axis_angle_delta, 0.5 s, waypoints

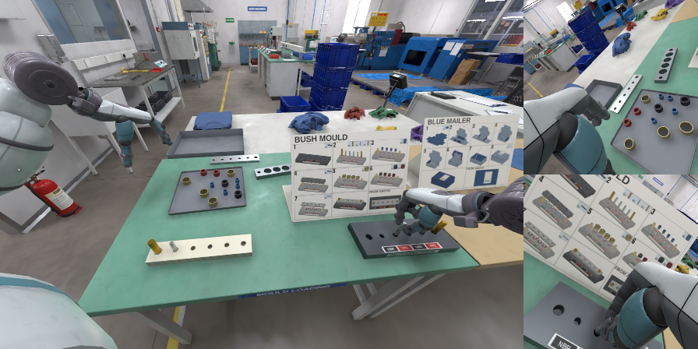R 681 -213 933, 1 1 -100, 86 50 1, 0, tips 22 44 153, 25 71 155, 9 55 79. L 497 568 1081, 0 0 -100, -100 0 0, 119, tips 21 14 152, 30 -130 154, 6 -130 154. Base. Head 26 39. Camera 221 37 1375, 70 33 -64, 43 -90 0

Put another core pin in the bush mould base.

right position: -0.1 -0.1 -1.8; rotation: 0.86 -0.51 0.00 0.1; thumb: 0.2 1.1 -0.3; index: 0.2 -1.0 -0.3; middle: 0.0 0.0 0.0
left position: 0.0 0.0 0.0
base: 0.0 0.0 0.0
